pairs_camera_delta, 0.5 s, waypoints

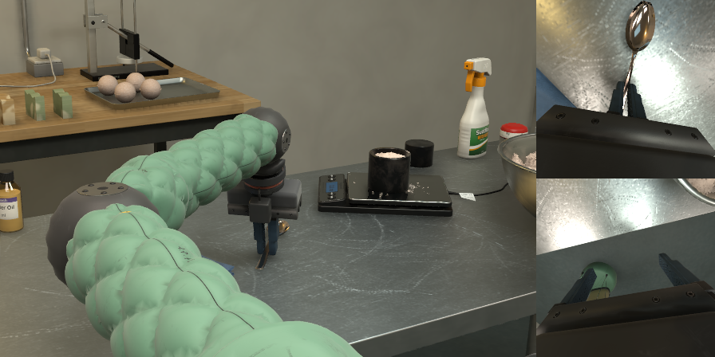R 490 1 1308, -2 95 31, 87 -14 48, 110. L -1 110 1457, 4 84 54, 98 7 -19, 9. Camera 1477, 1 -95 -31

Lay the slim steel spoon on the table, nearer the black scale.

R: position x=+0 y=+0 z=+1 rotation rx=-0.1 ry=+0.0 rz=+0.0 | L: position x=+1 y=+2 z=+1 rotation rx=-0.1 ry=-0.5 rz=-0.1 grip=+21
